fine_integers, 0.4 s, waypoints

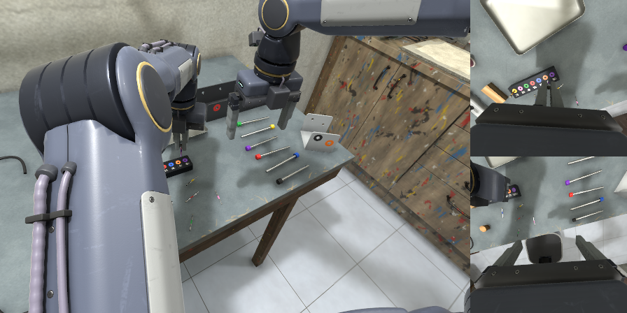R 505 -100 222, 0 0 -100, 0 -100 0, 110. L 631 28 86, 0 0 -100, -39 -92 0, 6. Camera 165 147 554, 60 -36 -72, -39 -91 14
50480,-9973,22225,31414,1,-32,11000,63111,2799,8583,30779,-6218,-19,638

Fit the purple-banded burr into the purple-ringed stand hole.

50474,-9977,22227,31413,0,-17,11000,63248,1772,7998,30769,-6202,2,0
